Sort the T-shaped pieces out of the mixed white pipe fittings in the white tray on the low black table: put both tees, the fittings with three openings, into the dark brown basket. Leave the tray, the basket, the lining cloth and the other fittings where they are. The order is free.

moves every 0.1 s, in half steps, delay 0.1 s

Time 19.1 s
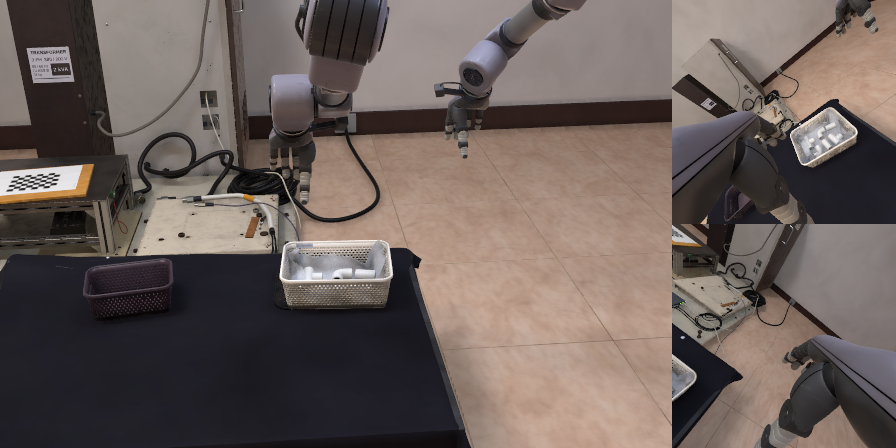C525 R563640647500600500493500600096t515488623i526605624m505606625r484606622l460602603e603532580 L482634578500600500507500400096t515512623i526395624m505394625r484394622l460398603e501542488

hold
Lm500502500
Lm500519499r501511501l500502501
Lm500544485r504542494l505524507
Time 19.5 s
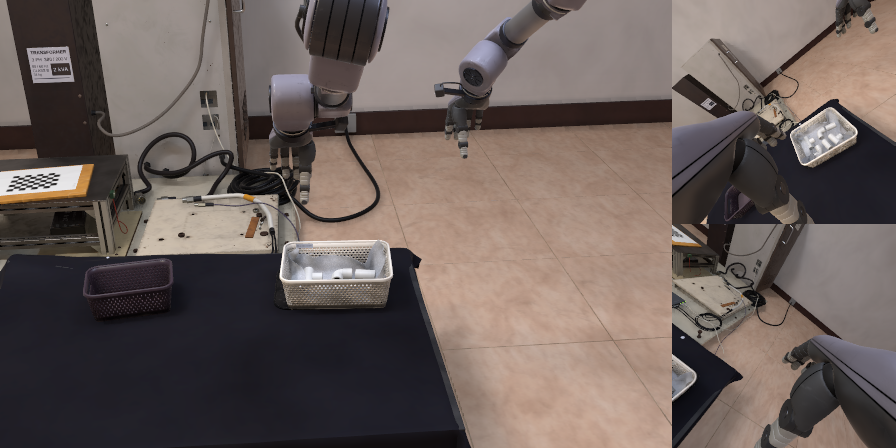C525 R563640647500600500493500600096t515488623i526605624m505606625r484606622l460602603e603532580 L482634579500600500507500400096t515512623i526395624m505396625r484394622l460398603e501542488

Lm500554462r505563467l511553495
Li500501500m500540457r503549448l512559467
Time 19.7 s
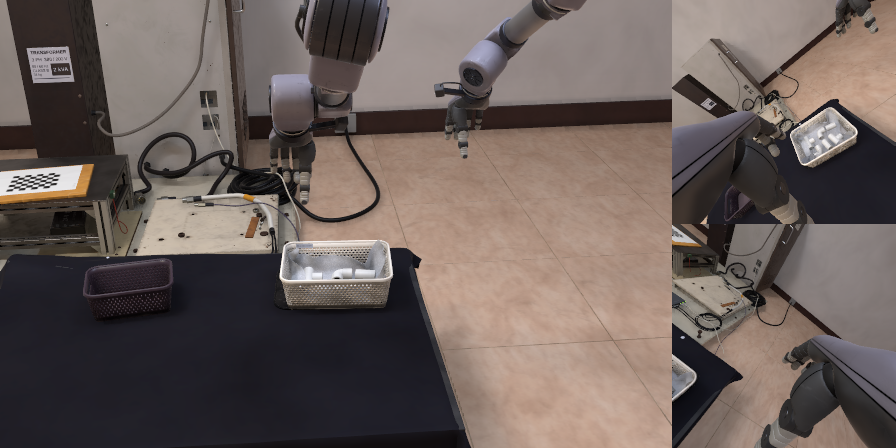C525 R563640647500600500493500600096t515488623i526605624m505606625r484606622l460602603e603532580 L482634579500600500507500400080t515512623i526395624m505440608r488439613l466427609e501542488

Lm500517470r501521458l507537454
Lm500504488r500503480l501509467
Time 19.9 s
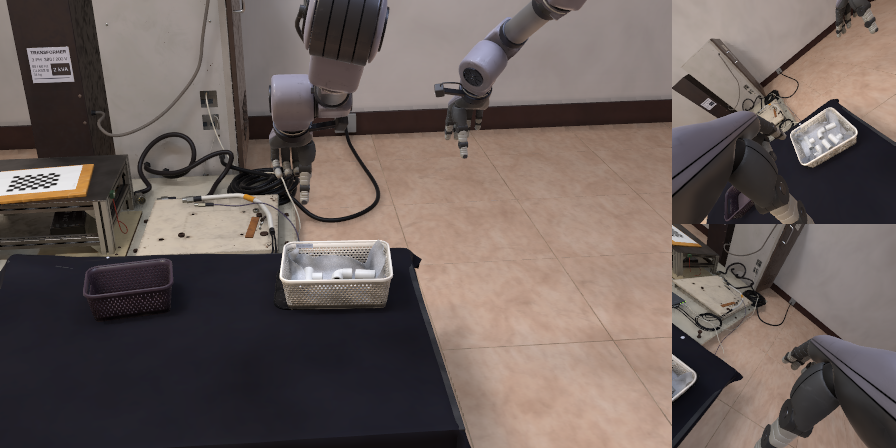C525 R563640647500600500493500600096t515488623i526605624m505606625r484606622l460602603e603532580 L482634578500600500507500400072t515512623i526396625m505455585r489460580l473461585e501542488

Li500499500m500501494r500501493l499498486
Li500501501m500500495r500500495l500499494
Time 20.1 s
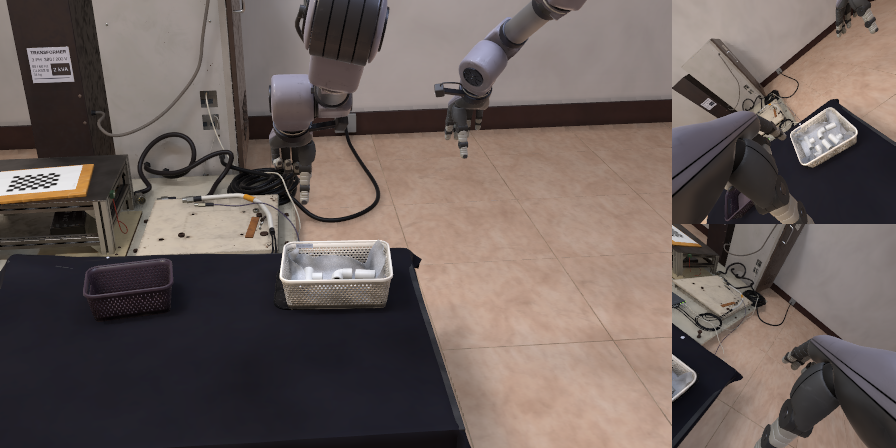C525 R563640647500600500493500600096t515488623i526605624m505606625r484606622l460602603e603532580 L482634578500600500507500400071t515512623i526396624m505457578r489460570l473463564e501542488

R500492511502500501500 L505492510500498500500t500497501i499508501
R499482525504500500500e501502498 L513480527500494500500t500493501i499512501
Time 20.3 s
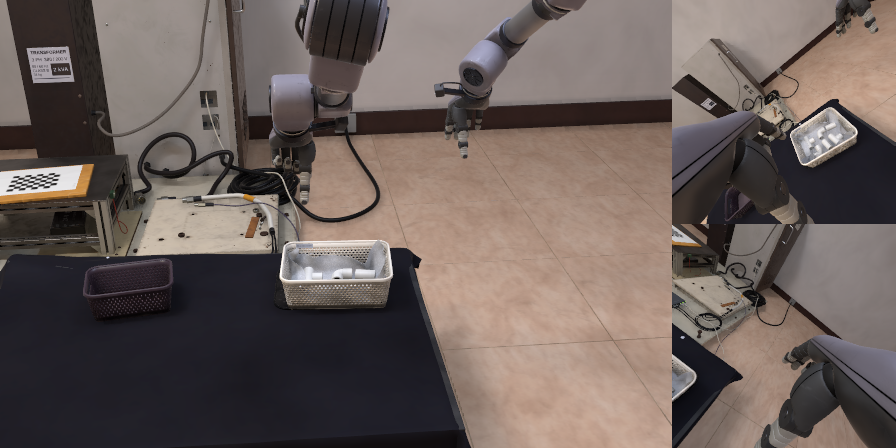C525 R563640648500600500493500600096t515488623i526605624m505606625r484606622l460602603e604532580 L482633579500600500507500400069t515512623i526399626m505457574r489460567l473462560e502543489

R499468542506500500500e501500503 L525466552500492500500t500490501i499512500
R497460552508500501500e499484519 L535454571500488500500t500489501i499510500
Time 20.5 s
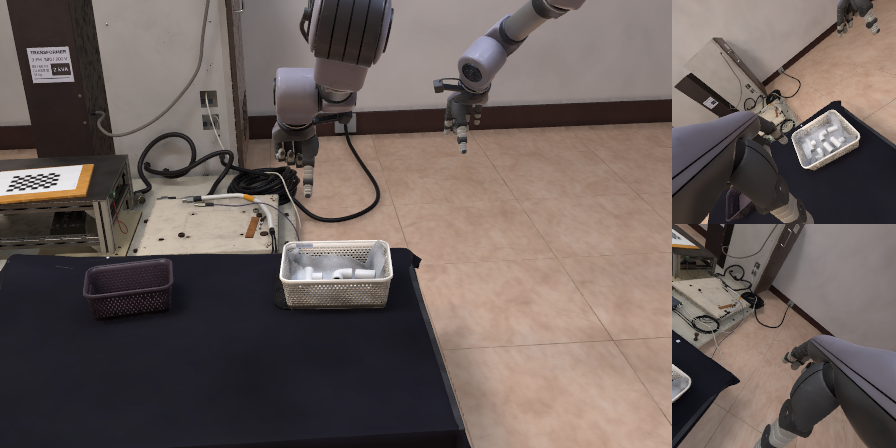C525 R563637651500600502493498600096t515488623i526605624m505606625r484606622l460602603e604532580 L484631582500600500510500400061t515507624i525406626m505457574r489460566l473462560e503543489

R496450565513500501500 L541446582500486500500t500490500i499510500
R495444569513500501500 L542444585500484500500t500490500i499510500
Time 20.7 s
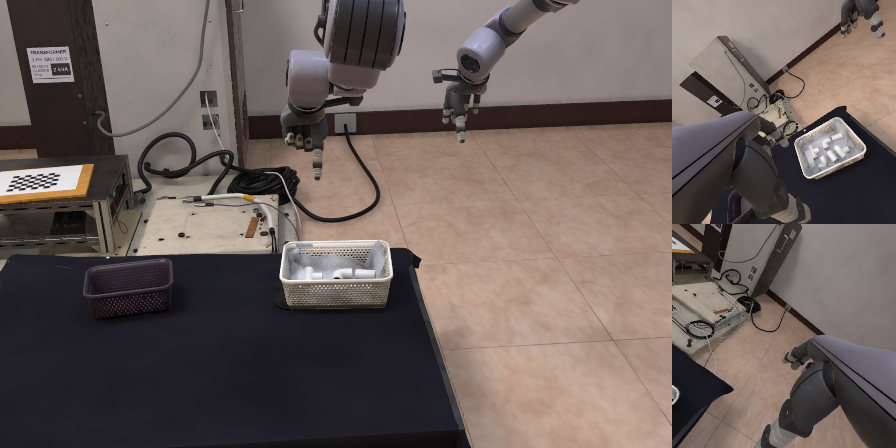C525 R562631659500600507493493600096t515488623i526605624m505606625r484606622l460602603e603530583 L489624593500600500516500401049t515499625i524414626m505457574r489460566l473462560e510547495

R495438569513500501500 L540442584500484500500t500489500i499511500
R495436569513500501500 L541444582500486500500t500489500i499511500
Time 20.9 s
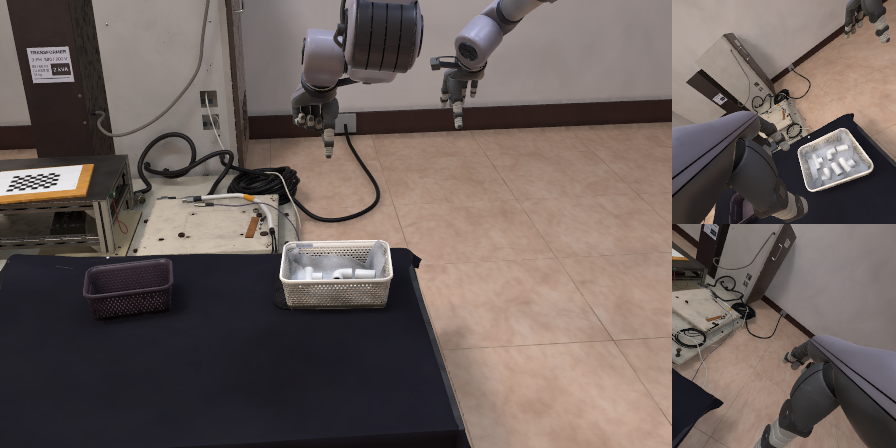C525 R562626665500599511493489599096t515488623i526605624m505606625r484606622l460602603e603528585 L493619600500600500521500402041t515494625i524419626m505457574r489460566l473462560e513548499

R495434569514500501500 L542442585500486500500t500490500i500505500
R495432569514500501500 L542442585500484500500t500491500i500505500
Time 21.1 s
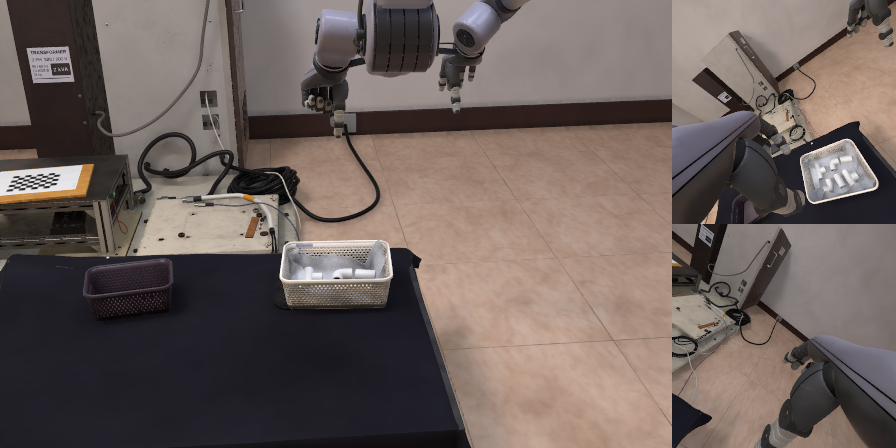C525 R561619673499599515493485599096t515488623i526605624m505606625r484606622l460602603e603526587 L497613609500600500526500403031t515487625i523426626m505457574r489460566l473462560e519551506

R495436562512500502500 L535450571500486500500t500492500
R496440554510500502500 L525464551500492500500t501492498i499514497m500500499r500499499l500500499
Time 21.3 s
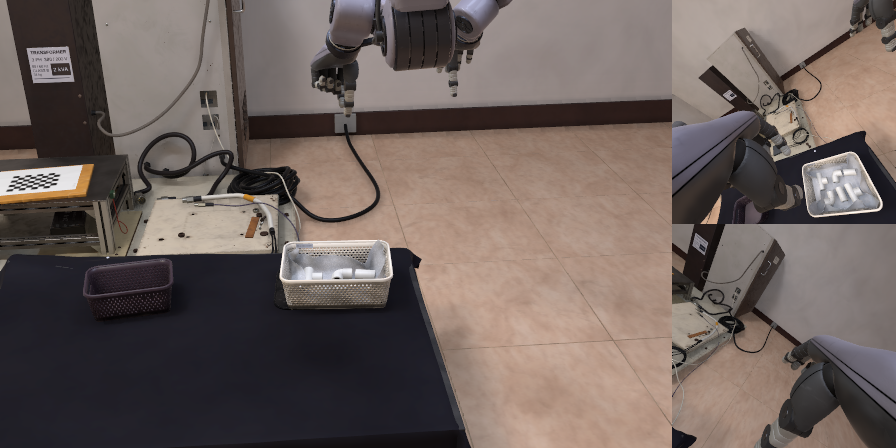C525 R561610682498598522493478597096t515488623i526605624m505606625r484606622l460602603e603521592 L503605620500600500533500406023t515480625i523428626m505457574r489460566l473462560e528552518

R496448543511500500500 L514480529500496500500t500501500i500501500m500500501r500499500
R496460533508500501500 L506492511t499500500m500500501
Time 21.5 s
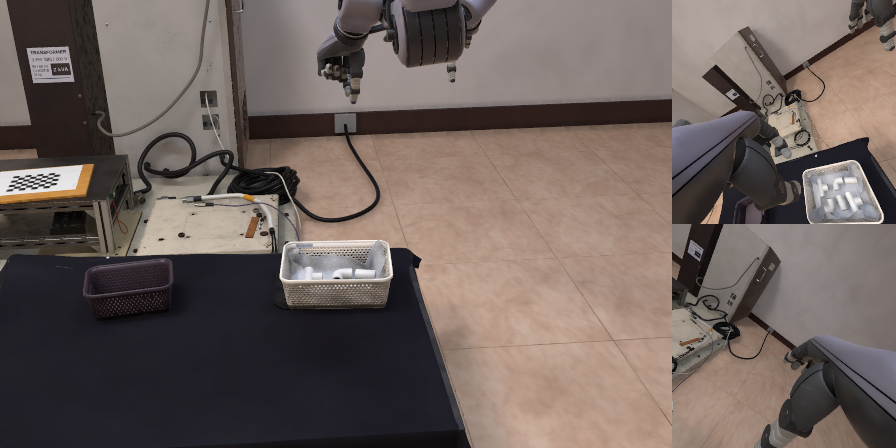C525 R560604688499597526494474596096t515488623i526605624m505606625r484606622l460602603e603519594 L504603624500600500534500406016t516477624i522435624m505457574r489460566l473462559e531552522

R496474520 Lt499501501
R500488511502500501500 L500500500r500501500
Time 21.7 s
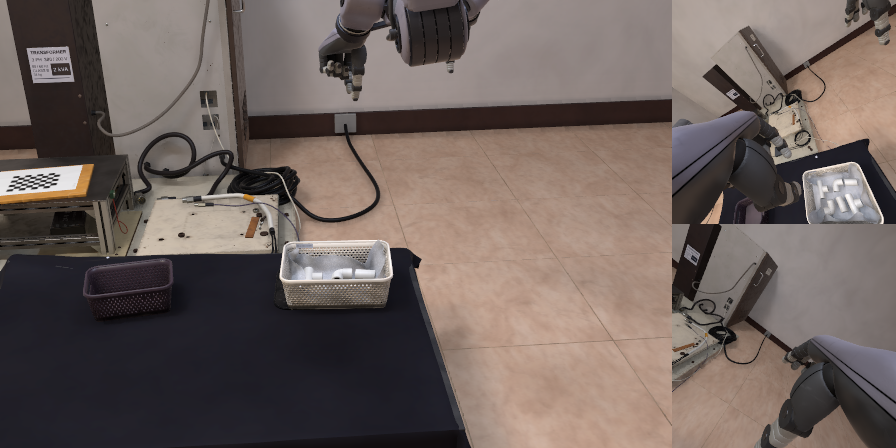C525 R560601690498596527494473596096t515488623i526605624m505606625r484606622l460602603e603518594 L504603624500600500535500406020t515479624i522430626m505457575r489459566l473462559e531552522

hold
hold
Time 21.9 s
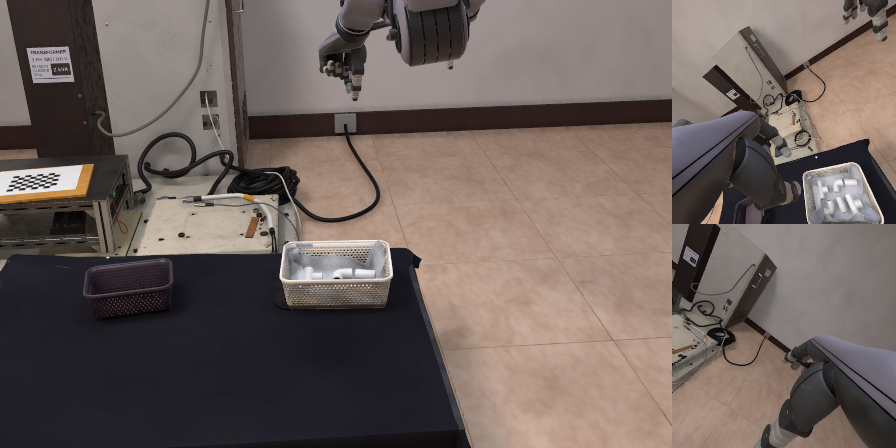C525 R560600691498596527494473596096t515488623i526605624m505606625r484606622l460602603e603517596 L504602624500600500535500406020t515478625i523430626m505457575r489460566l473462559e531552522

hold
hold
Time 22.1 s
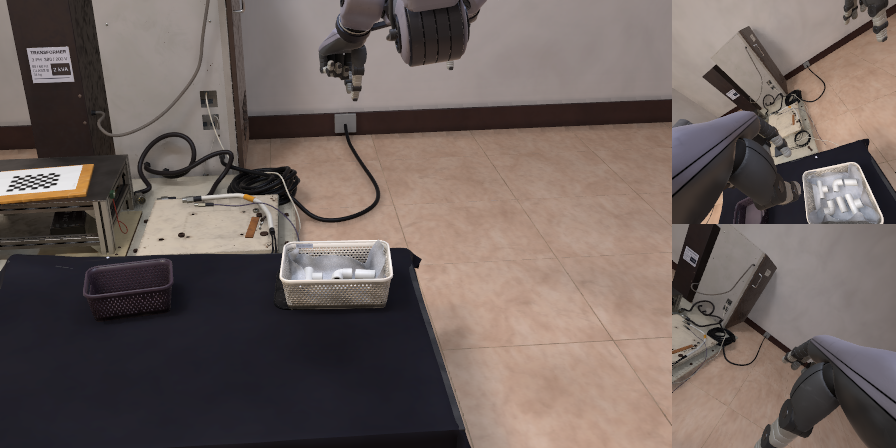C525 R560600690498596527494472596096t515488623i526605624m505606625r484606622l460602603e603517596 L504602624500600500534500406020t515478625i523430626m505457575r489460566l473462559e531552522

hold
R501504498e499506497 L500504500
R501512498e499512497 L500510500e501510503
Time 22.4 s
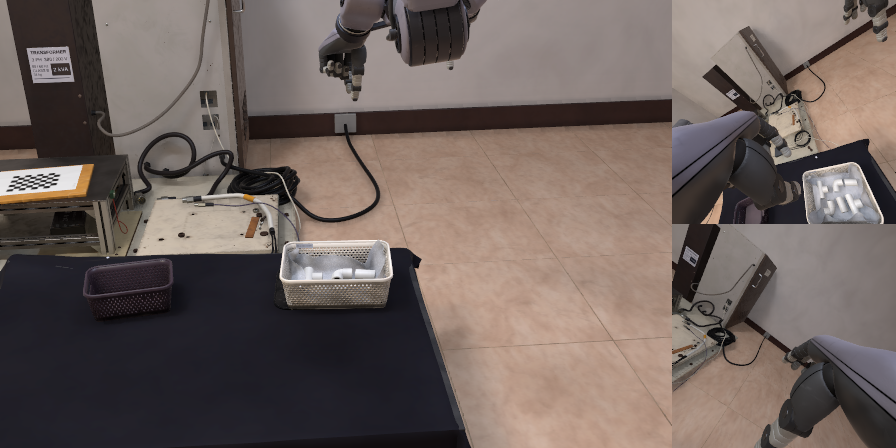C525 R560600690498596527494472596096t515488623i526605624m505606625r484606622l460602603e603517596 L504603624500600500534500406020t515478625i523430626m505457575r489460566l473462559e531552522

R500520500e500520500 L500518500e502520501
R499524502e499526502 L500524500e502526501
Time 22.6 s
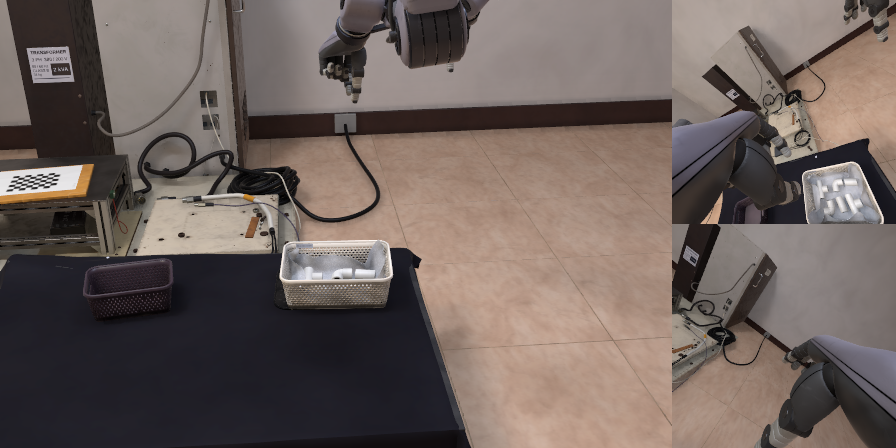C525 R560602690498596527494473596096t515488623i526605624m505606625r484606622l460602603e603518595 L504604624500600500534500406020t515478625i523430626m505457575r489460566l473462559e531553522

R499530502e500532500 L500530500e502532501
R500538500e500538500 L500538500e502538501
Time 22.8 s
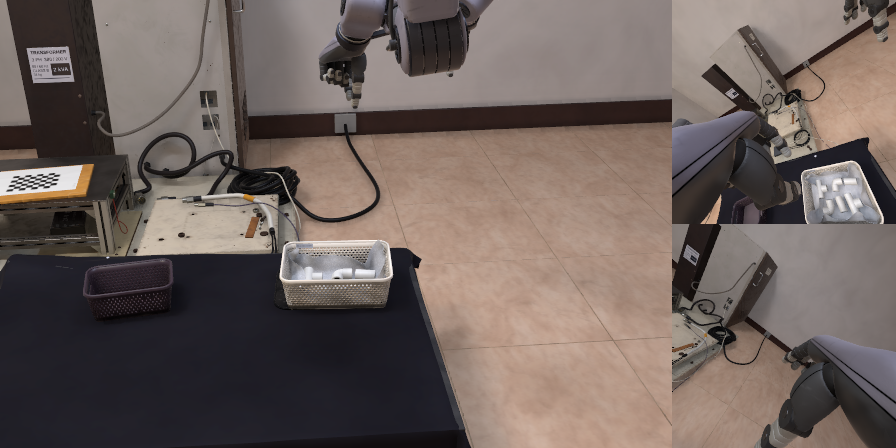C525 R560605690498596527494473596096t515488623i526605624m505606625r484606622l460602603e603521595 L504607624500600500534500406020t515478625i523430626m505457575r489460566l473462559e531556522

R500546500e498532506 L500546500e500542500
R500550500e497532507 L500550500e500544500
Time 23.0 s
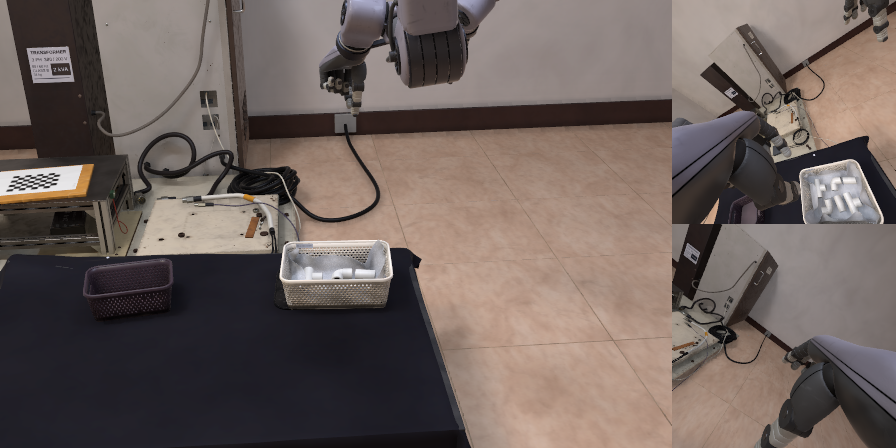C525 R560611690498596527494473596096t515488623i526605624m505606625r484606622l460602603e603527596 L504613624500600500534500406020t515478625i523430626m505457575r489460566l473462559e531562522

R499554502e499540504 L500554500e500544500
R499552502e500544500 L500552500e500544500
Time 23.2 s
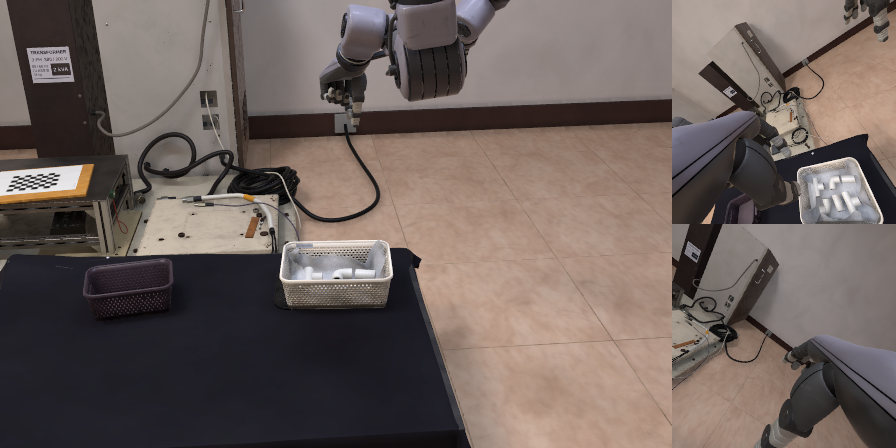C525 R560615690498596528494472596096t515488623i526605624m505606625r484606622l460602603e603529596 L504617624500600500534500406020t515478625i523430626m505457575r489460566l473462559e531565522

R499548504e500544500 L500546500e500544500
R497548503e500544500 L500546500e500544500
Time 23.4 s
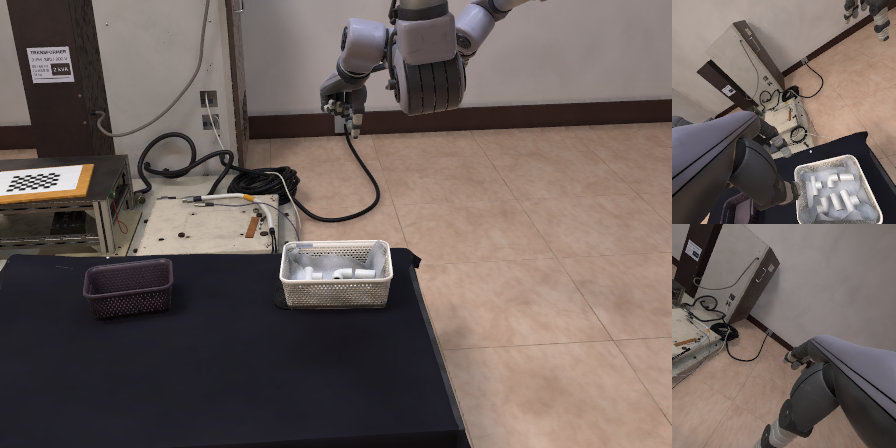C525 R560621690497596528493472596096t515488623i526605624m505606625r484606622l460602603e603534596 L505623624500600500534500406020t515478625i523430626m505457575r489460566l473462559e531570522

R497546503e500544500 L500544500e500544500
R499548504e501546498 L498546499e500544500
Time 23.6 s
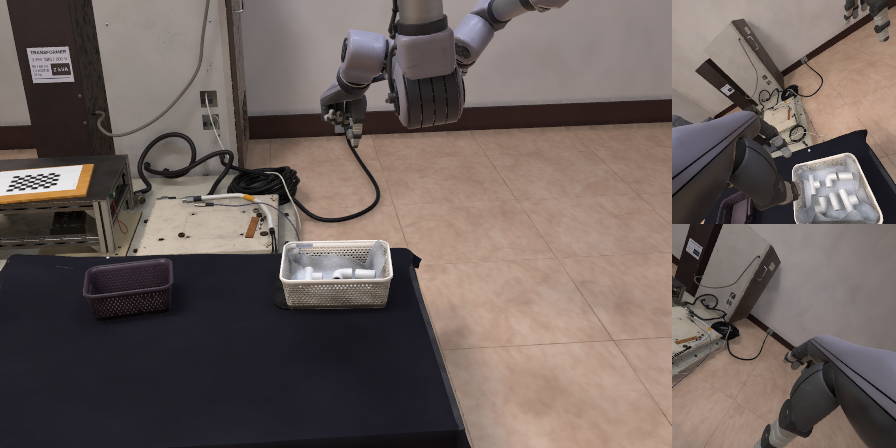C525 R560626690497596528493472596096t515488623i526605624m505606625r484606622l460602603e603539596 L505628624500600500534500406020t515478625i523430626m505457575r489460566l473462559e531575522

R499550504e501546498 L500546500e500544500
R499548504e500544500 L500544500e502542501
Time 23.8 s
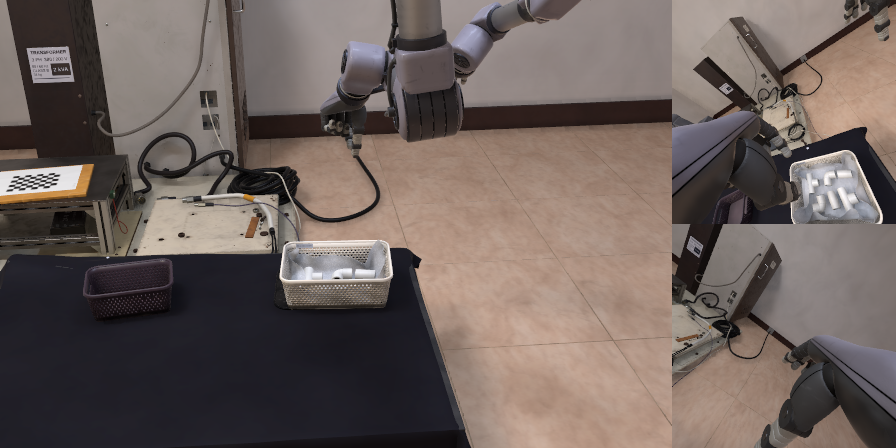C525 R560631690497596528493472596096t515488623i526605624m505606625r484606622l460602603e603544596 L504633624500600500534500406020t515478625i523430626m505457575r489460566l473462559e531580522

R498548506e500544500 L500544500e502544501
R498548506e500544500 L500546500e502544501
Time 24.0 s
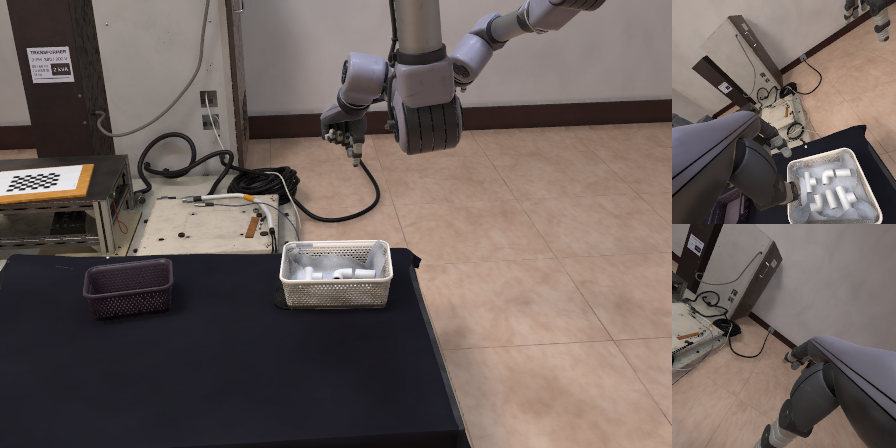C525 R560637690497596528493472596096t515488623i526605624m505606625r484606622l460602603e603551596 L504639624500600500534500406020t515478625i523430626m505457575r489460566l473462559e531587522

R499548504e500544500 L500546500e502542501
R497546503e498544499 L500542500e502544501
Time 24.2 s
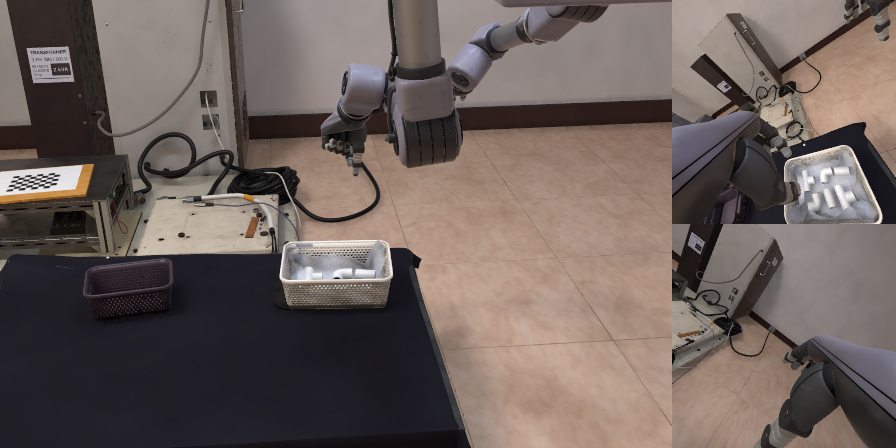C525 R560641690497596528493472596096t515488623i526605624m505606625r484606622l460602603e603554596 L504643624500600500534500406020t515478625i523430626m505457575r489460566l473462559e531590522

R497548503e498546499 L500544500e502544501
R496548505e500546500 L500546500e502544501
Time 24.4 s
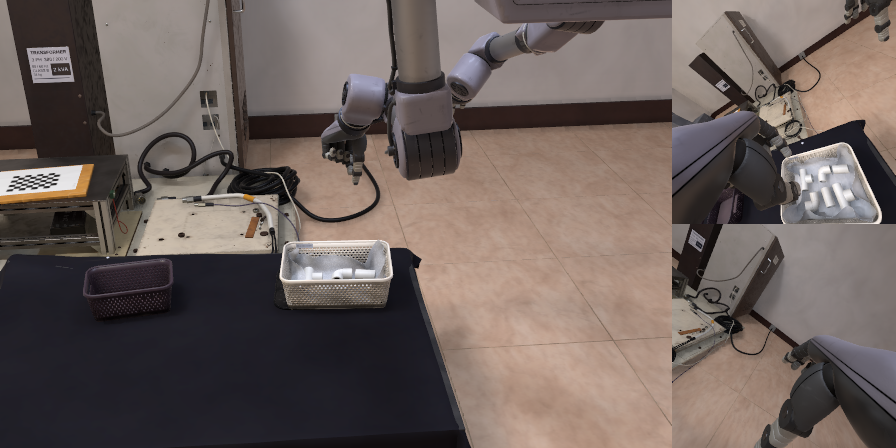C525 R560645690497596528493472596096t515488623i526605624m505606625r484606622l460602603e603558596 L504648624500600500534500406020t515478625i523430626m505457575r489460566l473462559e531595522

R499550504e501546498 L500546500e500544500
R500548504e501544498 L500544500e500542500
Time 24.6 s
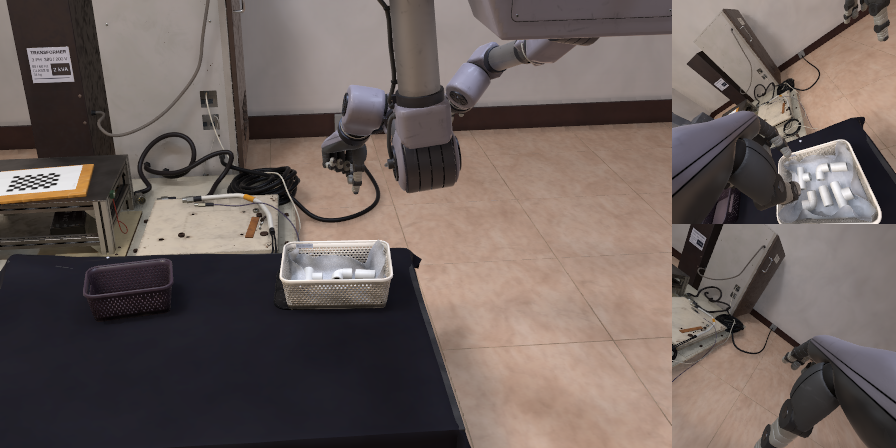C525 R560651690497596528493472596096t515488623i526605624m505606625r484606622l460602603e602564596 L504653624500600500534500406020t515478625i523430626m505457575r489460566l473462559e531600522

R499550504e500546500 L500546500e500544500
R499548504e500546500 L500546500e502544501
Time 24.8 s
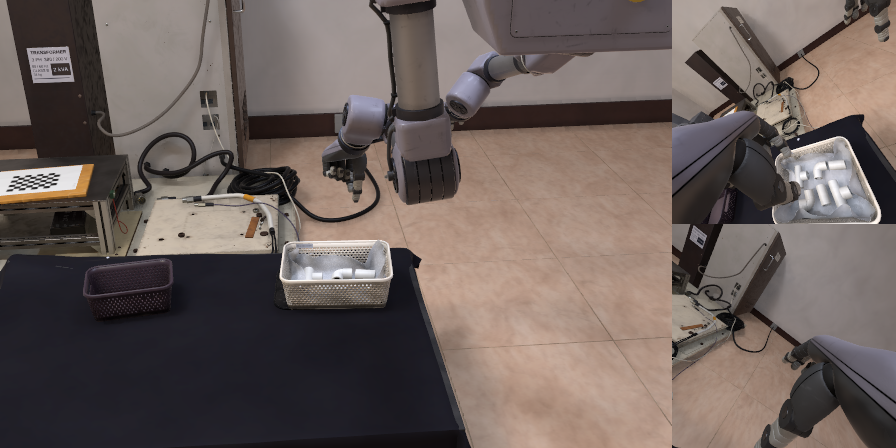C525 R560656690497596528493472596096t515488623i526605624m505606625r484606622l460602603e603569596 L504658624500600500534500406020t515478625i523430626m505457575r489460566l473462559e531605522

R496546505e500544500 L500544500e502542501
R498546506e500544500 L500544500e502544501
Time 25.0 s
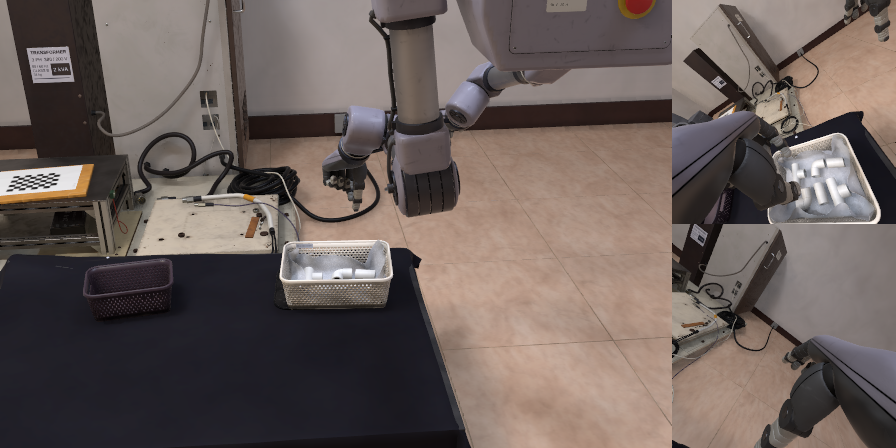C525 R560661690497596528493472596096t515488623i526605624m505606625r484606622l460602603e603574596 L504663624500600500534500406020t515478625i523430626m505457575r489460566l473462559e531610522

R499548504e500546500 L500546500e500544500
R499550504e501546498 L500548500e500544500
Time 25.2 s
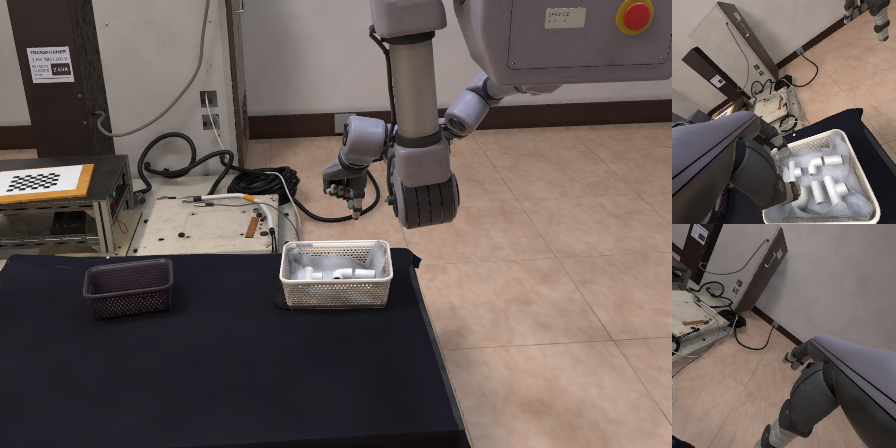C525 R560665690497596528493472596096t515488623i526605624m505606625r484606622l460602603e603578596 L504668624500600500534500406020t515478625i523430626m505457575r489460566l473462559e531615522

R499552504e501546498 L500548500e500544500
R499548504e500544500 L500544500e502544501
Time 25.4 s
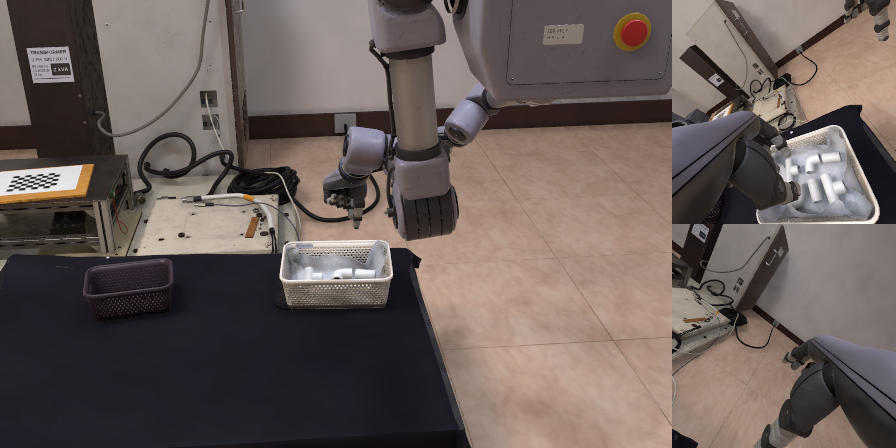C525 R560671690497596528493472596096t515488623i526605624m505606625r484606622l460602603e603584596 L505673624500600500534500406020t515478625i523430626m505457575r489460566l473462559e531620522

R499546504e500544500 L500542500e500542500
R496546505e498544499 L500544500e500544500
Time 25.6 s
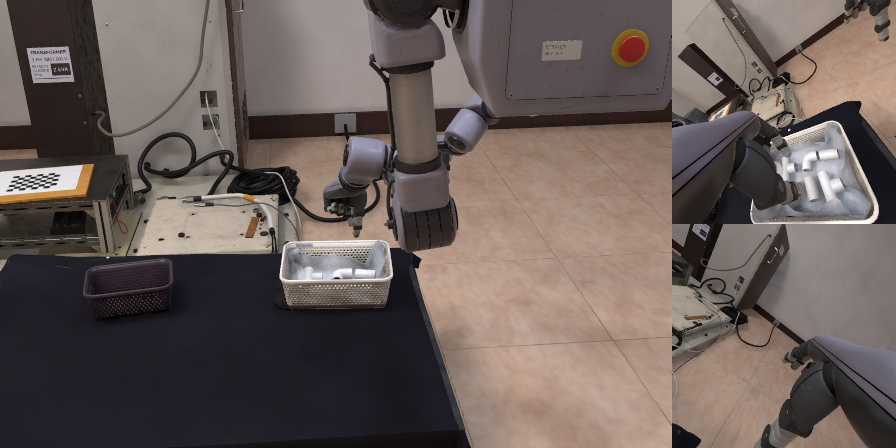C525 R560676690497596528493472596096t515488623i526605624m505606625r484606622l460602603e603589596 L505678624500600500534500406020t515478625i523430626m505457575r489460566l473462559e531625522

R497546503e498544499 L500544500e500542500
R499548504e500546500 L500544500e502544501
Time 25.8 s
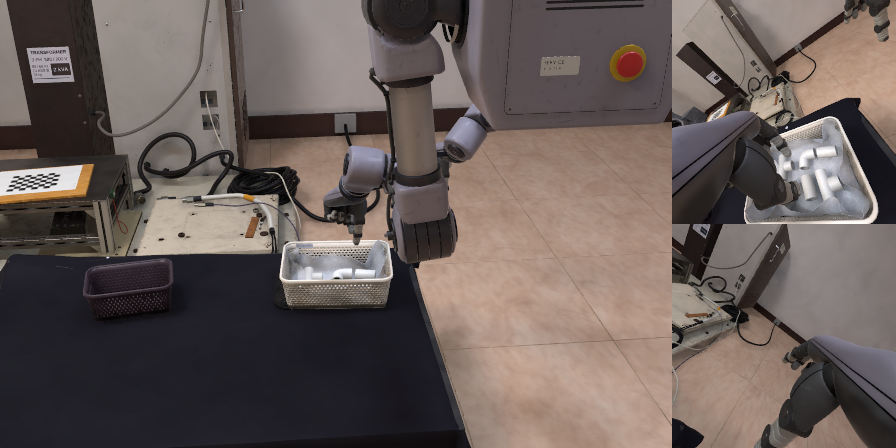C525 R560680690497596528493472596096t515488623i526605624m505606625r484606622l460602603e603593596 L505683624500600500534500406020t515478625i523430626m505457575r489460566l473462559e531630522

R499544504e501546498 L500540500e502544501
R499538504e500552494 L500536500e502544501
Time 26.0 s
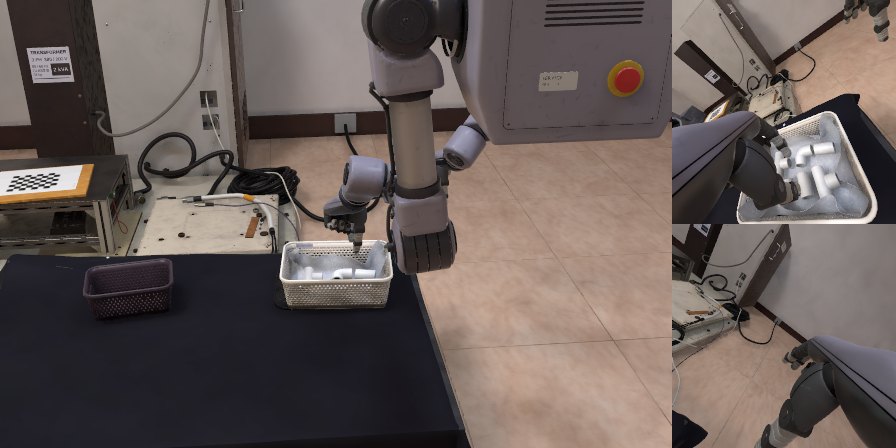C525 R560685690497596528493472596096t515488623i526605624m505606625r484606622l460602603e603598597 L504687624500600500534500406020t515478625i523430626m505457575r489460566l473462559e531635522

R499530502e502548490 L500530500e502536501
R500522500e500532494 L500522500e502522501
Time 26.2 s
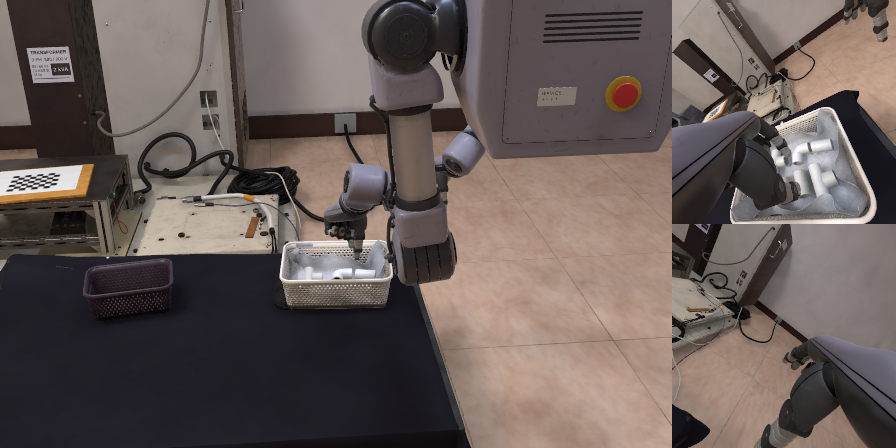C525 R560689690498596527494473596096t515488623i526605624m505606625r484606622l460602603e603604596 L505691624500600500534500406020t515478625i523430626m505457575r489460566l473462559e531640522

R501514498e501516498 L500514500e502514501
R500508500e500506500 Le500506500
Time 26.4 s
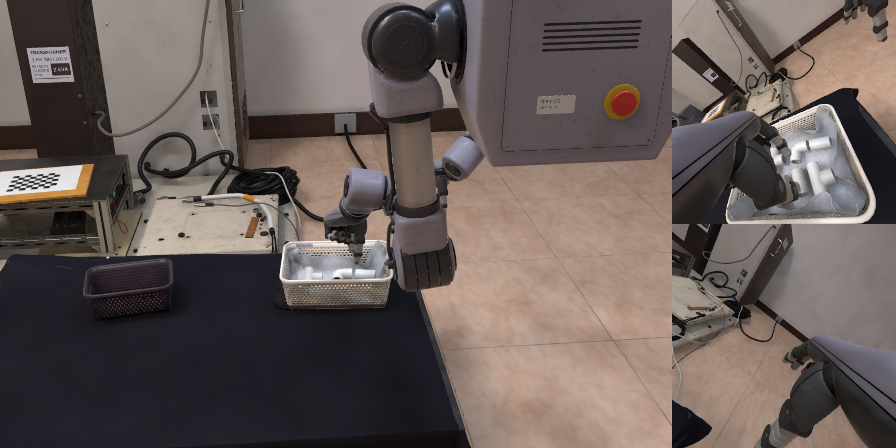C525 R560691690498596527494473596096t515488623i526605624m505606625r484606622l460602603e603608595 L505693624500600500534500406020t515478625i523430626m505457575r489460566l473462559e531642522

hold
hold
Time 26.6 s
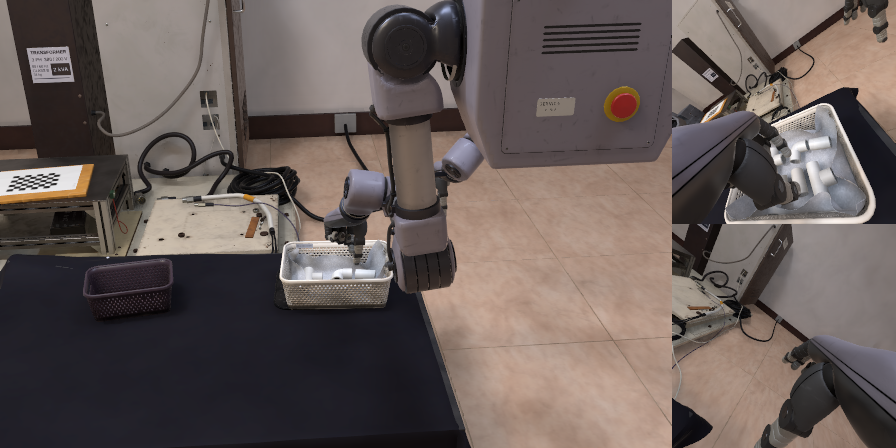C525 R560691690498596527494473596096t515488623i526605624m505606625r484606622l460602603e603608595 L505693624500600500534500406020t515478625i523430626m505457575r489460566l473462559e531643522

hold
L513518505
L528536511499498502500
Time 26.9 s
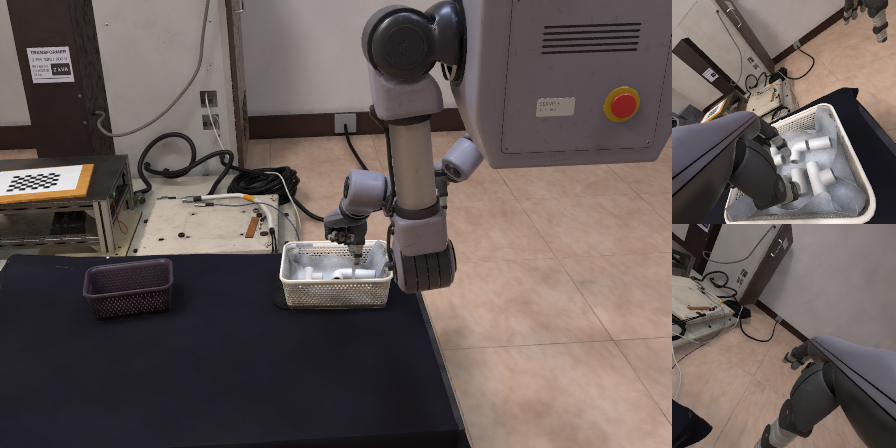C525 R560691691498596527494472596096t515488623i526605624m505606625r484606622l460602603e603608595 L505693624500600500534500406020t515478625i523430626m505457575r489460566l473462559e531643522

L534558513
L530576512
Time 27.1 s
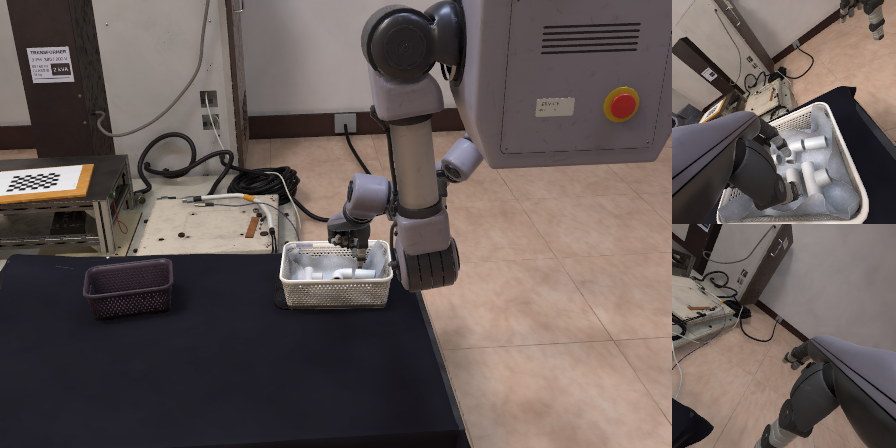C525 R560692690498596527494473596096t515488623i526605624m505606625r484606622l460602603e603608596 L507697625500600500535500406020t515478625i523429626m505457575r489460566l473462559e533643523

L517572507
L504560501
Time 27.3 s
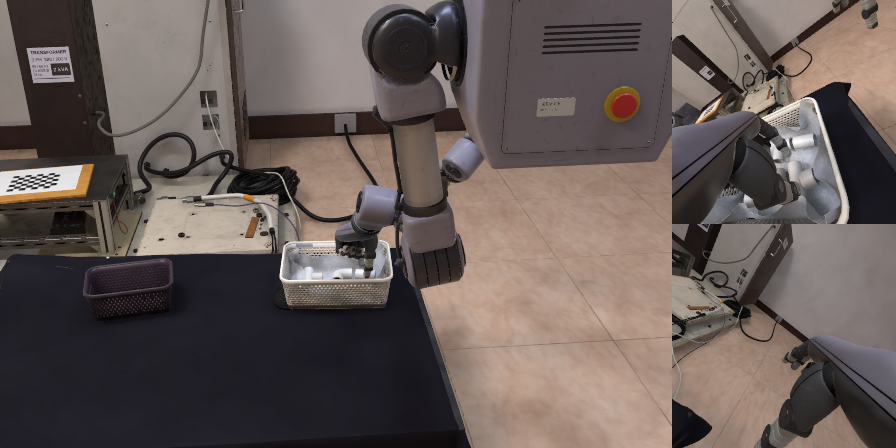C525 R560691691498596527494472596096t515488623i526605624m505606625r484606622l460602603e603608596 L511705626500600500535500406020t515478625i523429626m505457575r489460566l473462559e535643526

L496544499
L498532499
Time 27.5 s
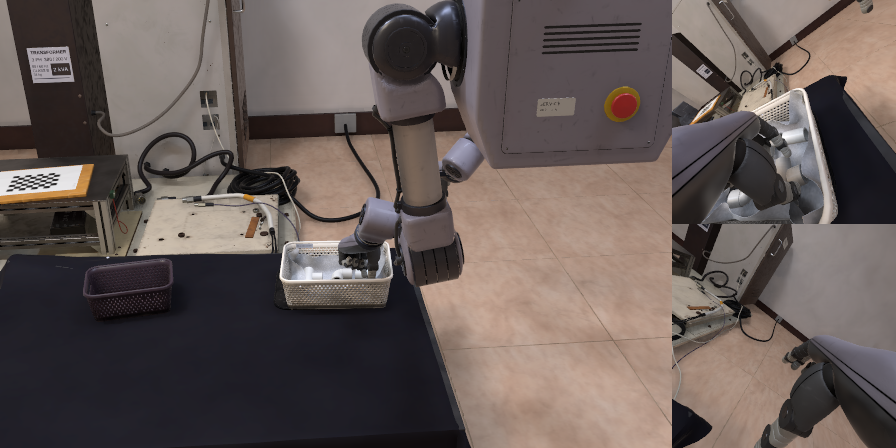C525 R560692690498596527494473596096t515488623i526605624m505606625r484606622l460602603e603608596 L511713626499600500535500406020t515478625i523429626m505457575r489460566l473462559e534643527

L502518501
hold
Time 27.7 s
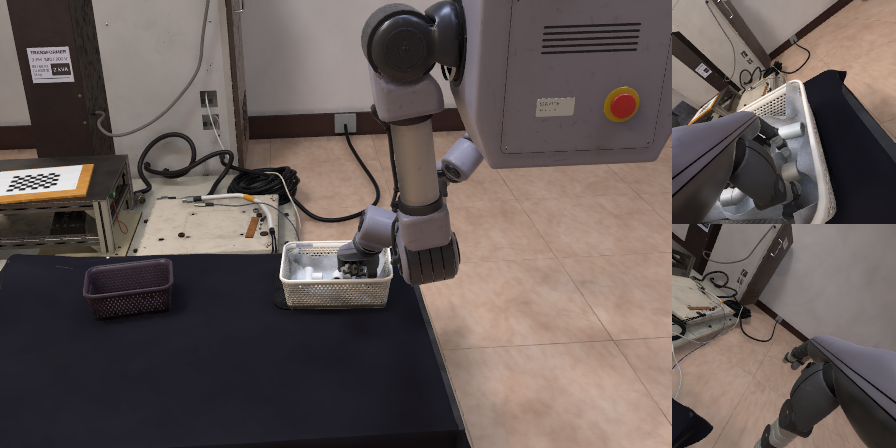C525 R560692690498596527494473596096t515488623i526605624m505606625r484606622l460602603e603608596 L511716626499600500535500406020t515478625i523429626m505457575r489460566l473462559e533643528

hold
hold
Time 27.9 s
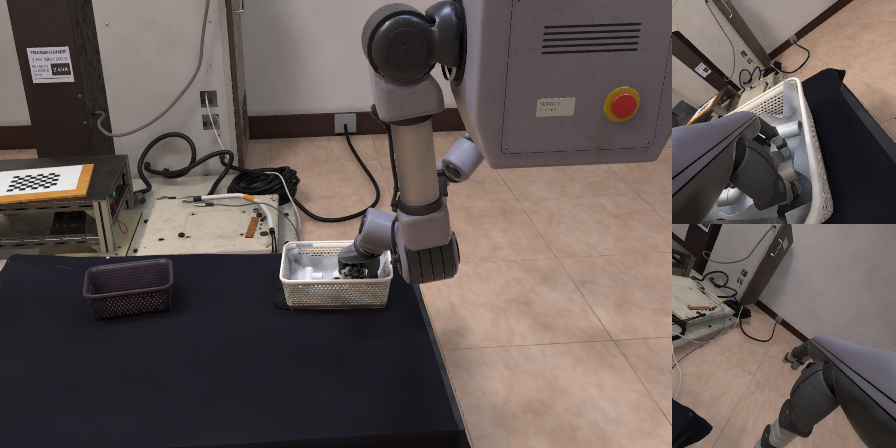C525 R560692690498596527494473596096t515488623i526605624m505606625r484606622l460602603e603608596 L511716627500600500535500406020t515478625i523429626m505457575r489460566l473462559e533643528

Lt500497500i500502500
Lt500494500i499505500
Lt500494500i499506500
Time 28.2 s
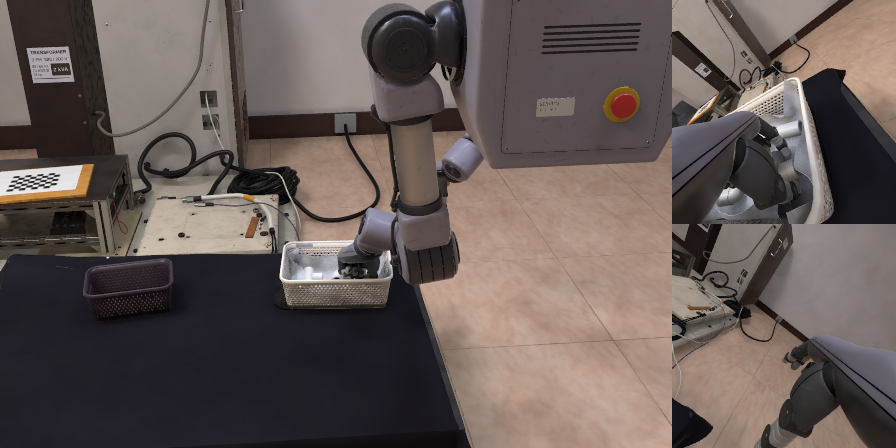C525 R560692690498596527494473596096t515488623i526605624m505606625r484606622l460602603e603608596 L511716626499600500535500406017t515475625i522432626m505457575r489460566l473462559e533643528

Lt500494500i499506500
Lt500495500i499506500
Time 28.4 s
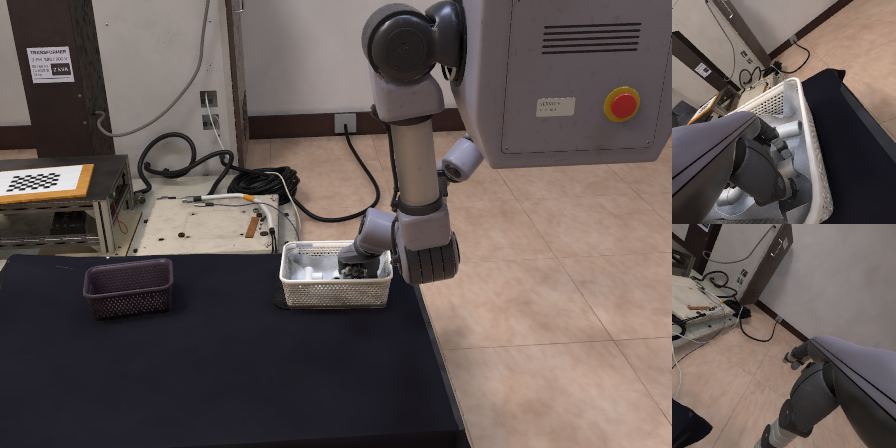C525 R560692690498596527494473596096t515488623i526605624m505606625r484606622l460602603e603608596 L511716626499600500535500406013t515473625i522434626m505457575r489460566l473462559e533643528

Lt501494498i500507498m500500499
Lt501487497i499513496m500500497r500500498l500500498
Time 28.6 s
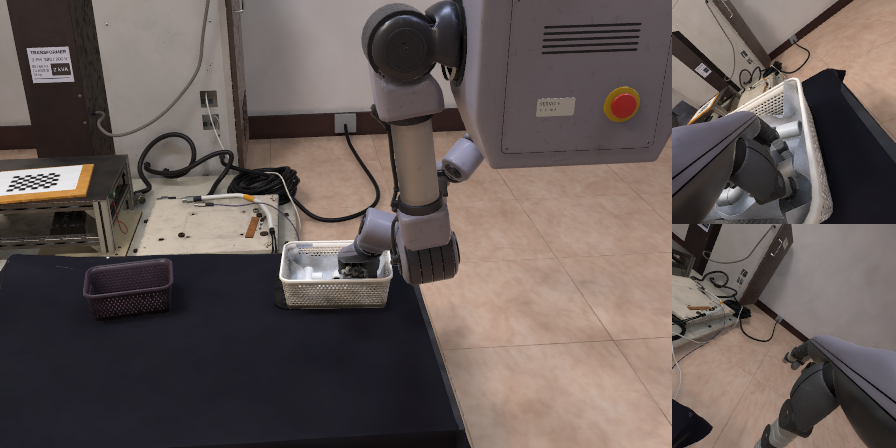C525 R560692690498596527494473596096t515488623i526605624m505606625r484606622l460602603e603608596 L511716627499600500535500406012t514473625i522435627m505457575r489460566l473462559e533643528

Lt502482495i499518494r500500497
L500500500t502482495m500500497r500500497l500500497
